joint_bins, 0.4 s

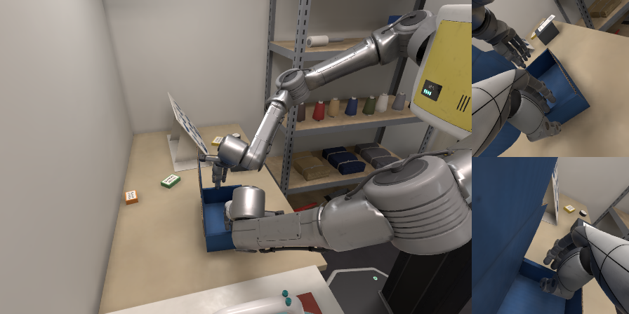R joints 60 25 -84 70 45 -94 157, 715 -194 115, 17 2 -98, 3 -100 -2, 25, tips 15 30 134, 25 71 135, 7 71 135, -11 72 131. L joints 64 32 -100 60 -44 25 100, 653 33 92, 10 1 -99, -12 99 0, 33, tips 15 -29 134, 26 -84 138, 6 -72 136, -12 -73 131. Torso joints 913. Base. Camera 691 599 700, -5 -86 -51, -100 6 0

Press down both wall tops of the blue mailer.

128 127 128 126 128 129 127 60 128 128 128 128 128 128 128 128 128 128 128 128 125 127 127 129 124 117 128 67 128 128 128 127 135 127 128 128 127 128 128 128 128 128 128 128
